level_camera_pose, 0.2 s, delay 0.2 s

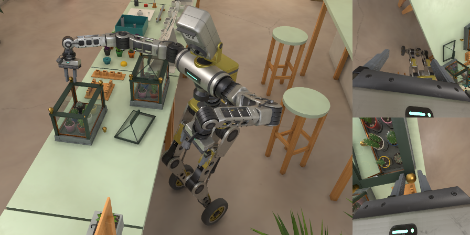R -547 1110 1569, -4 97 -24, -99 0 13, 33. L 94 933 883, -16 97 20, -59 -26 77, 110. Base. Camera 1315, 2 66 75, 100 -4 0
R363778642496597476401500513033 L524733471484597520441474577110 B500500500

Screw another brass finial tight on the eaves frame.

R363778643499600499401499513033
